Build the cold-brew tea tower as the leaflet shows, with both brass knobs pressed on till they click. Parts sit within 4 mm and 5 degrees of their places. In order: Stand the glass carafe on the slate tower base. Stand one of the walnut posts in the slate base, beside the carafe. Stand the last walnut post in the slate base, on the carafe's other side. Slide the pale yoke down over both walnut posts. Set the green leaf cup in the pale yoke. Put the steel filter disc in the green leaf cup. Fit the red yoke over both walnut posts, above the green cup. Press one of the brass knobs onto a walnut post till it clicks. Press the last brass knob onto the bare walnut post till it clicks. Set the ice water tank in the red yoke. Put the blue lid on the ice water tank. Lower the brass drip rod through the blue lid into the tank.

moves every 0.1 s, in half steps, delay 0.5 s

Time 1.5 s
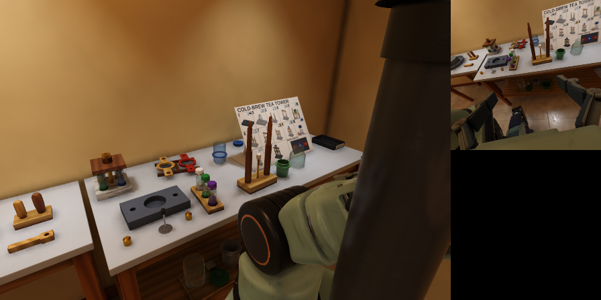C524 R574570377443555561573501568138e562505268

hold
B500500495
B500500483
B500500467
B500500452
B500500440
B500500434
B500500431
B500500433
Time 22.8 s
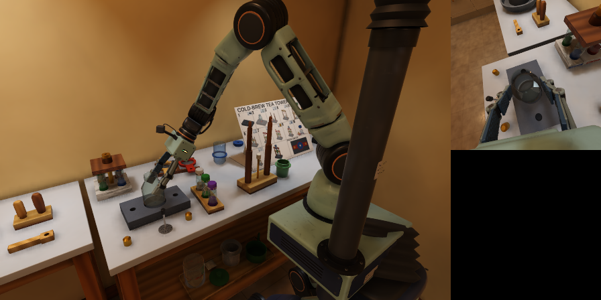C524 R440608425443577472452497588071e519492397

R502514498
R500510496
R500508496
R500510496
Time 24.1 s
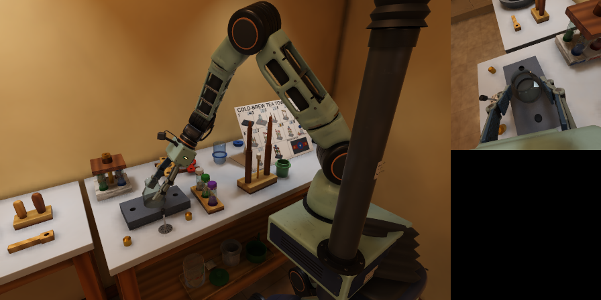C524 R440613426443577472452496588071e517495398

R500506502
R500500500500500500500
hold
hold
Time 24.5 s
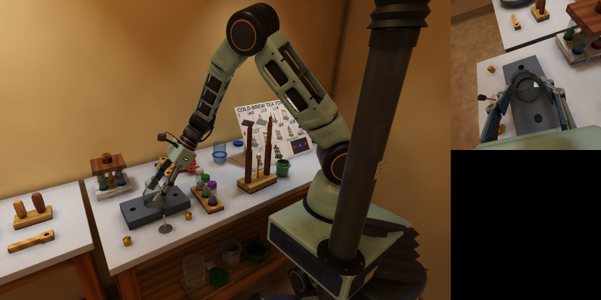C524 R440614426443577472452496588071e516495399

hold
hold
hold
R500500500500500500511
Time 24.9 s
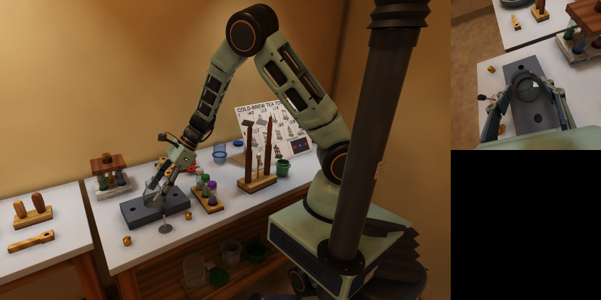C524 R440614426443577472452497588071e516495399

hold
hold
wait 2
R505492505
R513480508
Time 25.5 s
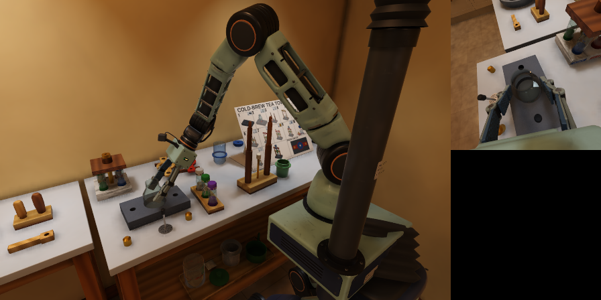C524 R440614426443577472452497588078e516495399

R526462515500502500500
R540446523
R553432532500506500500
R560428541498508502497
R565428548498510502500
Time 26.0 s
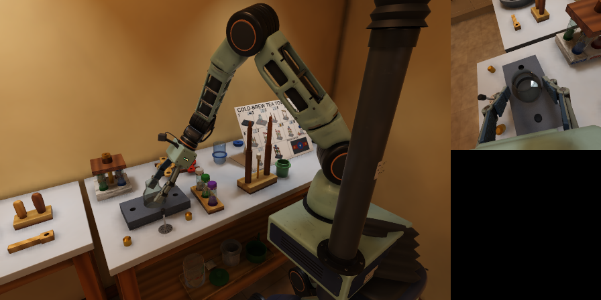C524 R441613426443577472452497588083e517494399

R568432552498512502484
R572434553498512502500
R574436553498512502468
R575438551498512500500
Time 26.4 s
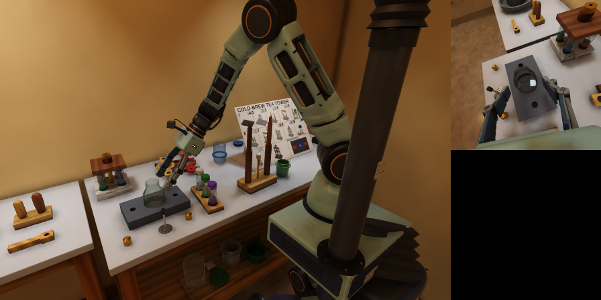C524 R451600432441577474456496590083e530486398

R579440545498512500464
R582440542498514502500
R584440538498514502500
R587442534498514502500
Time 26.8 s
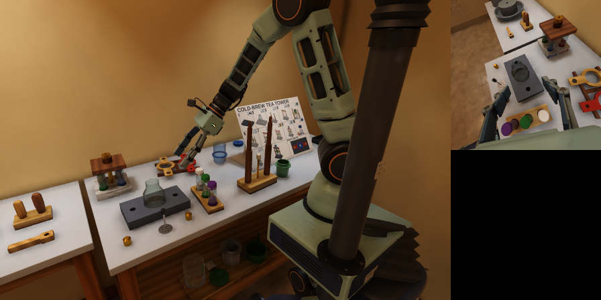C524 R466586443438575478464497593081e546480398

R589442530498514502500
R592446525498514502500
R594452521498514500500e584502469
R597464515498514500500e580506467
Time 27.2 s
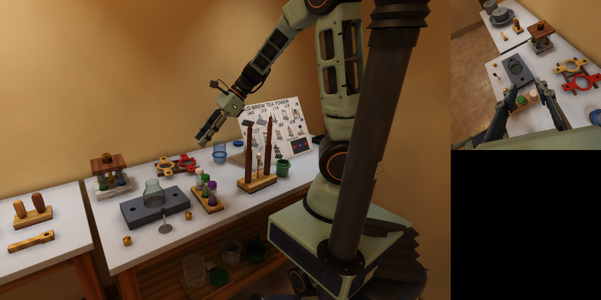C524 R484573453435574484474497596042e562476394

R597478511500514502500
R588504506500514502500
R570532500498512500500
R548556500498512500500
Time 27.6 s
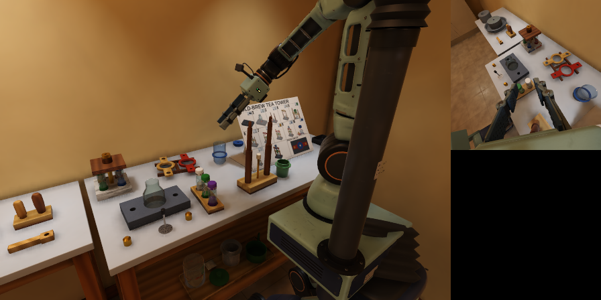C524 R504561459432573491484498599042e580476388

R532568498498510500500
R516558498500508498500
R506540499500506498500
R502522498
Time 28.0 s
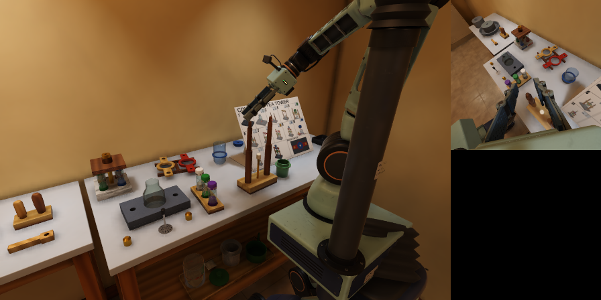C524 R524558461431572498495499600042e591477382

R500512500
hold
hold
hold
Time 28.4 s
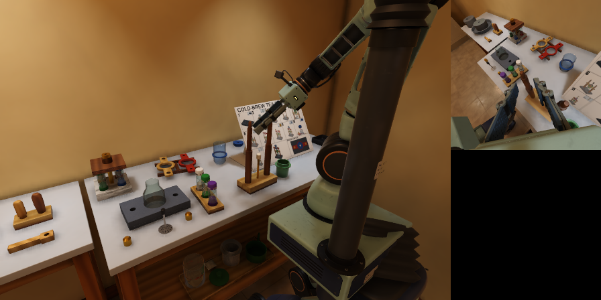C524 R530571460430572502502499600042e589477384

hold
hold
R494510501
R486520500
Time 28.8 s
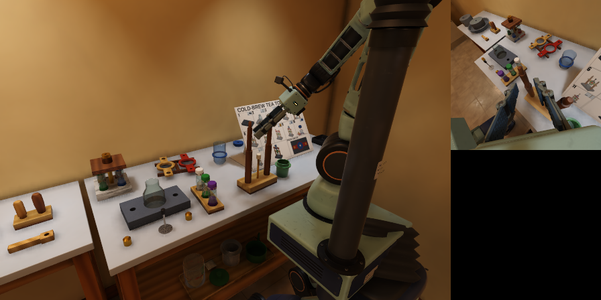C524 R530573460431572502503500600042e588477384

R476532501
R470538501
R468540500500502500500
R472534501
R480524502
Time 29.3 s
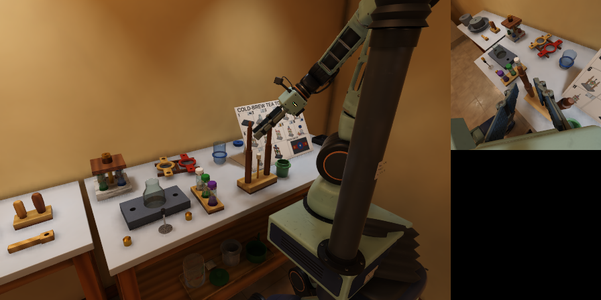C524 R529575460431572502503500600042e585476386

R486512500
R494504499
hold
hold
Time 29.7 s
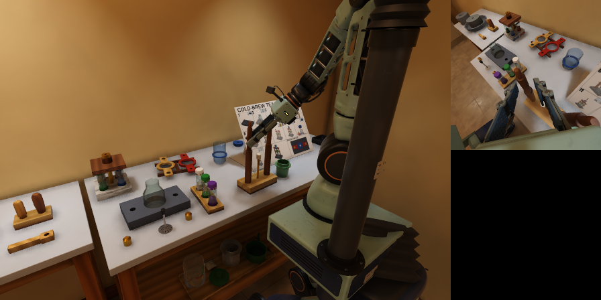C524 R522583461430572503504500600042e573475393

R500500500500500500460
R500500500500500500460
R500500500500500500460
hold
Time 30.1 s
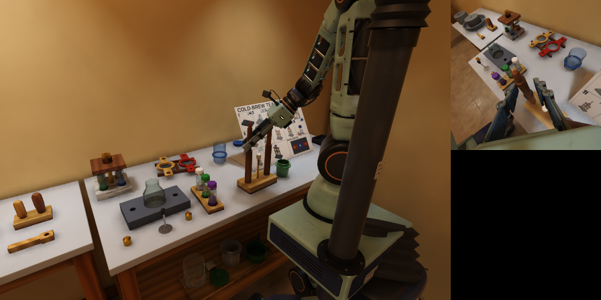C524 R520585461430572503504500600042e570476394

hold
hold
hold
hold
R500490500
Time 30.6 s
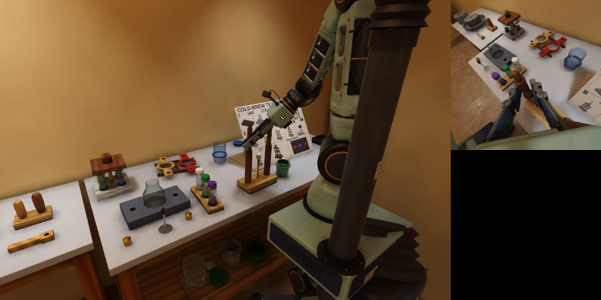C524 R520585461430572503504500600017e570476394

R500478500
R500466500e561500479
R496460500e567504476
R485450494500498502500e567508474
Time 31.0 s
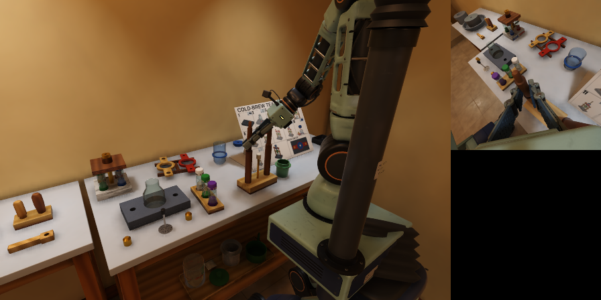C524 R520585461430572503504500600016e570476394

R467440488500496502500
R444440477500492502500
R425446471500492500500
R415454466500492500500
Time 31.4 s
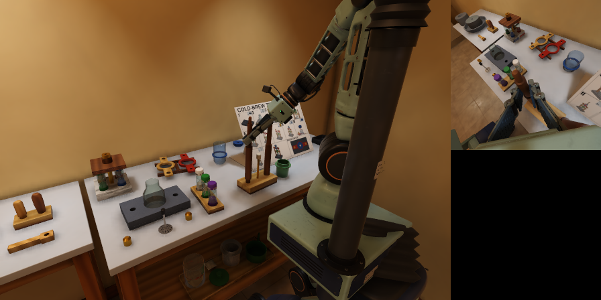C524 R520579460431572503504500600016e581476389

R410458463500492502500
R408464461500490504500
R410470461500492502500
R408480461500492502500
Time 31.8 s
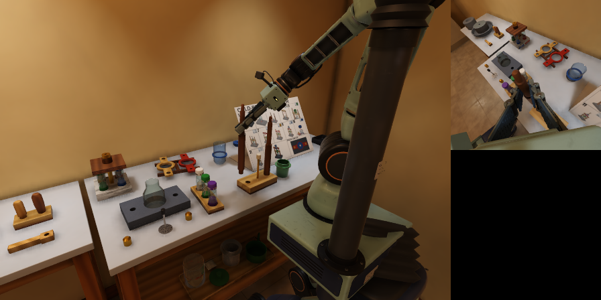C524 R509566456431572500499500600016e589477385

R404492461500492502500
R403512465500492502500
R411530470500492502500
R420548475500494502500
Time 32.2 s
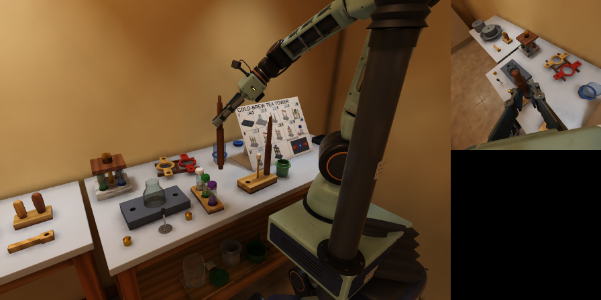C524 R489558448431572495493500600016e586476385

R428558478500494500500
R443558485502496500500
R459550491502496500500
R474538495
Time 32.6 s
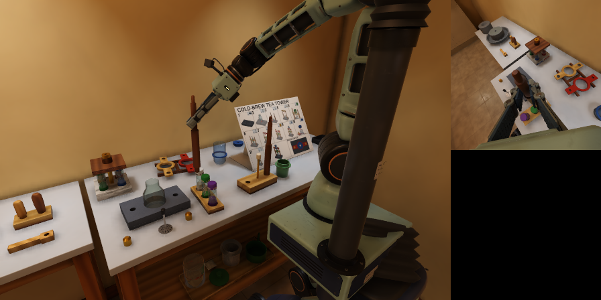C524 R469560440431572491487500599016e573475389

R486524498
R496512500
R498506500
hold
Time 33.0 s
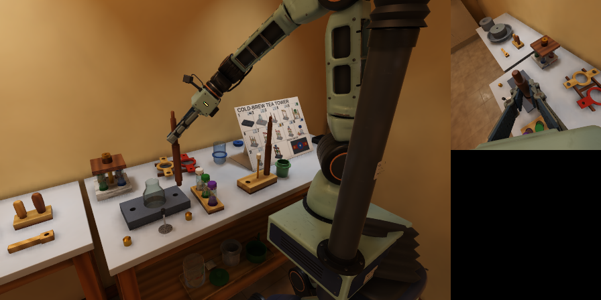C524 R455571436431572488483500598016e557476392

hold
hold
hold
hold
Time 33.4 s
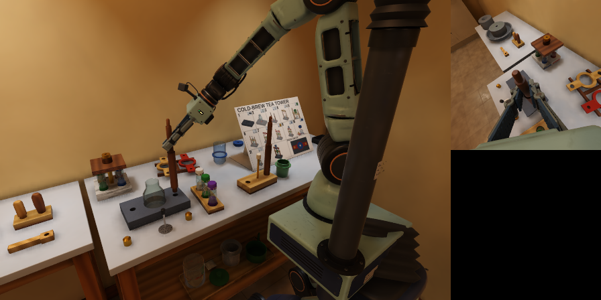C524 R453575436431572488482500598016e553477393

R500502502
R500504502
R500508500
R502510500
R502510500
R500510500
R498510500
R500510500
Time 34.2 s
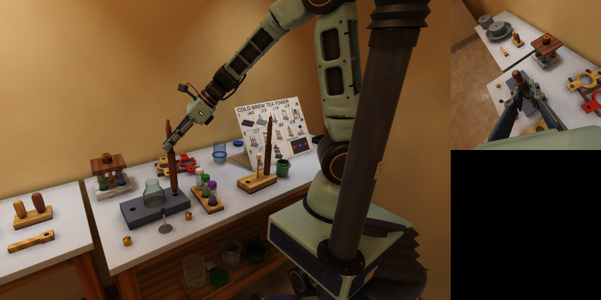C524 R453576436431572488482500598016e553477393

R502510500
R500510500e486502496
R500510500
R500512500
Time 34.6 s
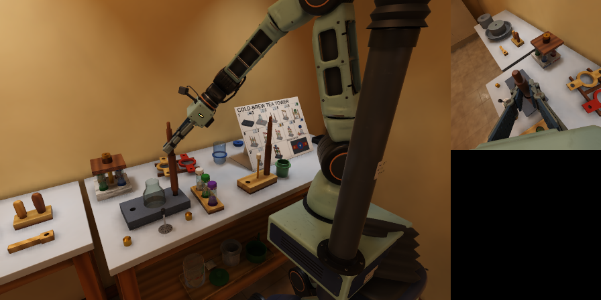C524 R453578436431572488482500598016e551478394

R502510500
R500510500
R500510500
R500508500
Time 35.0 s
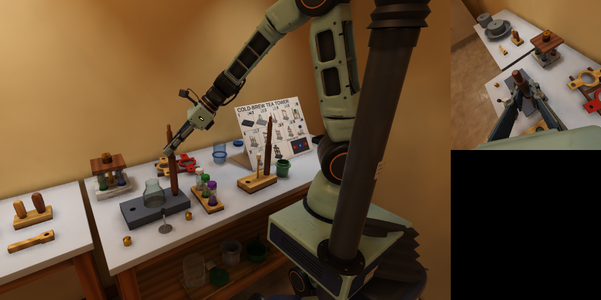C524 R453580436431571488482500598016e549478393

R500506500
hold
hold
R500502500500500500512
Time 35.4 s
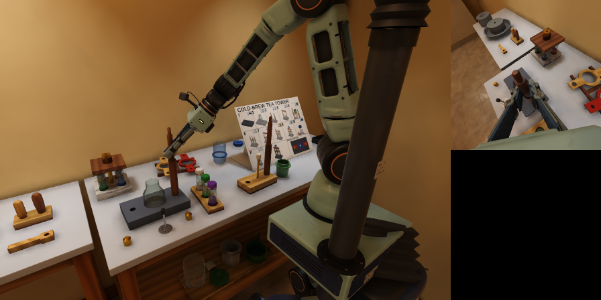C524 R453583436431571488482500598016e547479394

hold
hold
hold
hold
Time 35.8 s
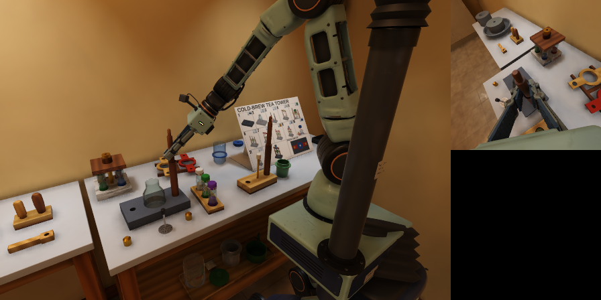C524 R453583436431571488482500598016e547479394

hold
R504494500
R512486501
R528470505
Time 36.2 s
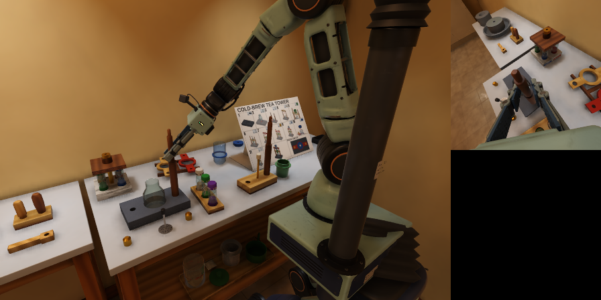C524 R453584436431571488482500598028e547479394

R541454507
R558442517
R569438530
R575442545498502500500
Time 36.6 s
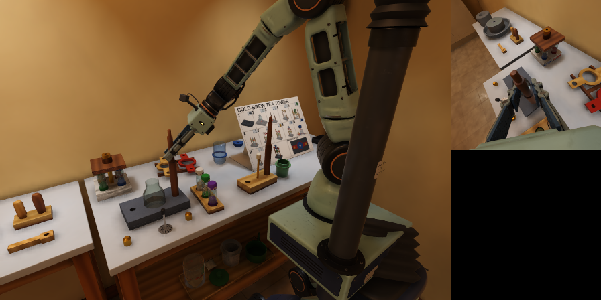C524 R454582436431571488482500598028e549478394

R582450556498504500500
R584464560500504500504
R587470564
R592476561500502500510
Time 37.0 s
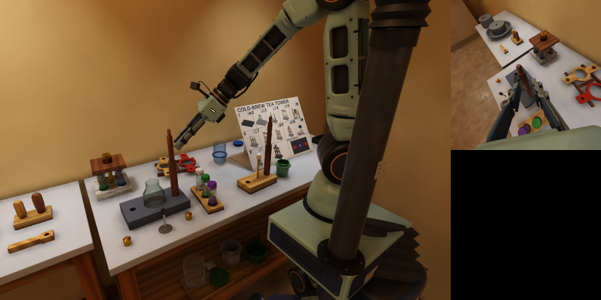C524 R466571440431571488483499598028e563476392

R594482559
R598484558500502498505
R598490554
R601494548500502500500
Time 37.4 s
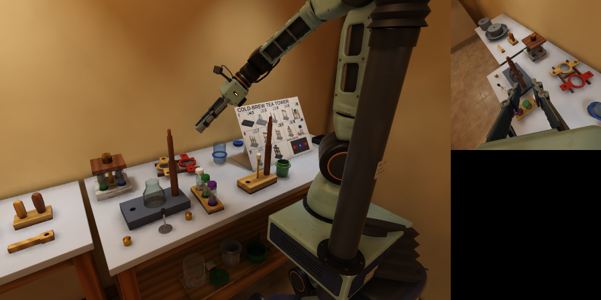C524 R485562453430571490485499599032e572475390

R603498546500504500500
R606502542500504498500
R606508537500504498500
R605516532500508500500e461508542
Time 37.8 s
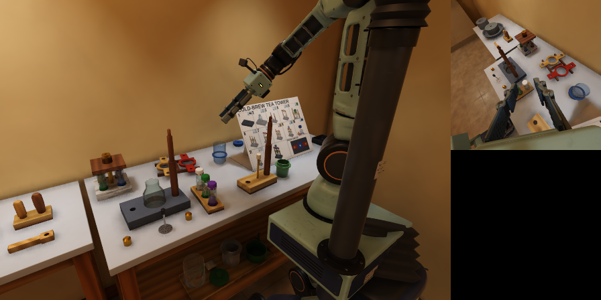C524 R506558464431572491487499599043e572475392

R608524527500512500500e465512544
R591534515500518498500e480508534
R574546503498524498500e500502514
R549550494498528498500e515496492
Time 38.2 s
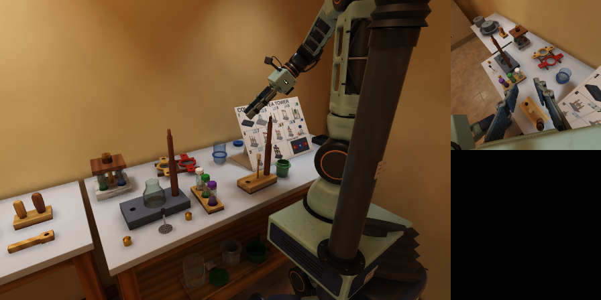C524 R529559473431572493490499599043e567476397

R523546491500530498500
R505534489500524498500
R499522492500518498500
R498512498500512498500
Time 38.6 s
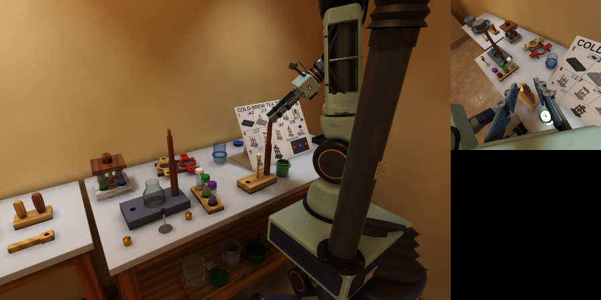C524 R549566476430571502503500600043e563477404

hold
R500502500500502500500
hold
hold
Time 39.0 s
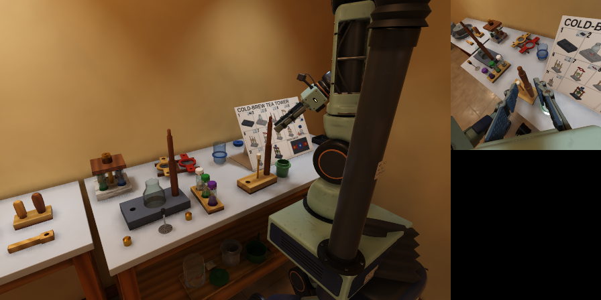C524 R552574475431571515521500598043e570476397

hold
hold
hold
R492508499
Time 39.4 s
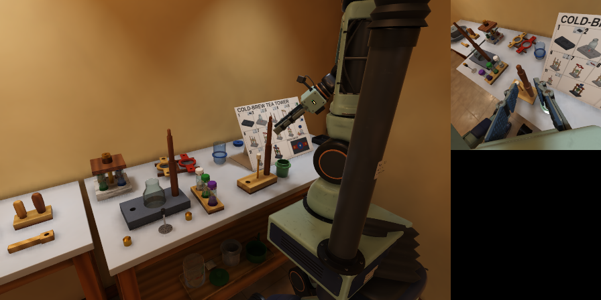C524 R551574474432571517524500597043e572476395

R484516500
R473528503
R467536506498500500500
R467536506
R469532506
R479522504
R488514503
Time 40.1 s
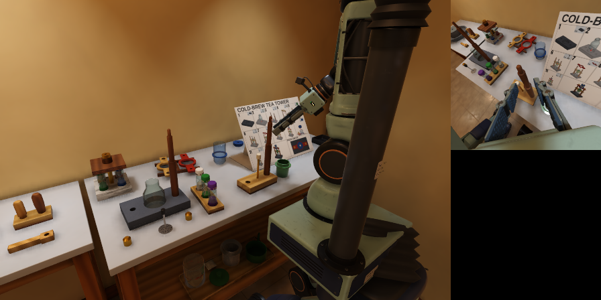C524 R549577475432571517524500597043e569476397

hold
hold
R500500500500500500460
R500500500500500500460
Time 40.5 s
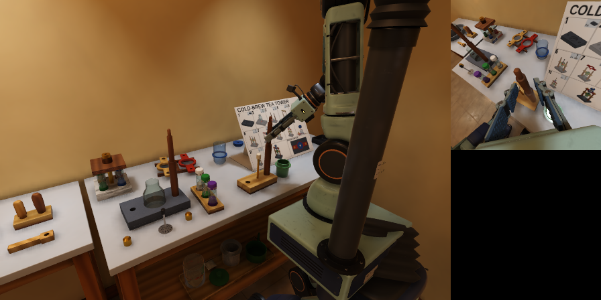C524 R542584476432572516523501597043e561478404

R500500500500500500460
R500500500500500500465
hold
hold
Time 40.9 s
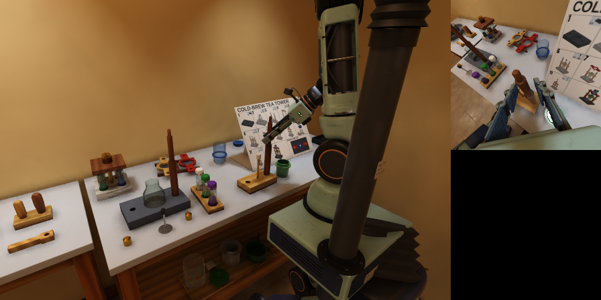C524 R541585476432571516523501597042e561478405

hold
hold
R500488500
R500476500
